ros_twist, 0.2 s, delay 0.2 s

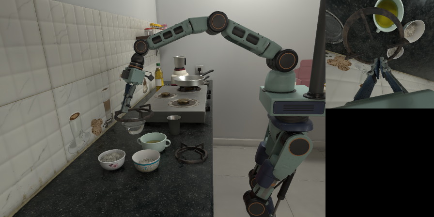R 735 267 210, 28 29 -92, -71 70 1, 4. Base. Camera 335 1187 501, 23 -93 -29, -97 -22 -6

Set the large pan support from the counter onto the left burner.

twist: {linear: {x: 0.000, y: 0.000, z: 0.000}, angular: {x: 0.00, y: 0.00, z: 0.00}}
gripper: {position: 0.000}
cmd_vel: {linear: {x: 0.000, y: -0.145}, angular: {z: 0.00}}
